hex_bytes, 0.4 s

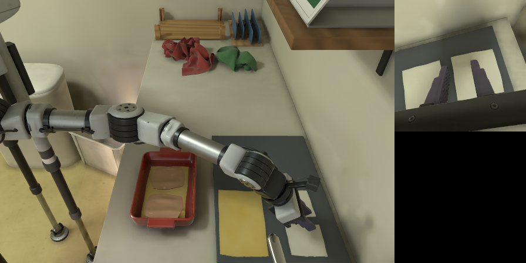R 268 658 446, 66 75 -3, -4 0 -100, 33. Base. Camera 1604, 0 65 76, 100 0 0

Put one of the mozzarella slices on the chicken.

7BF7FF85B800800800B28800800800
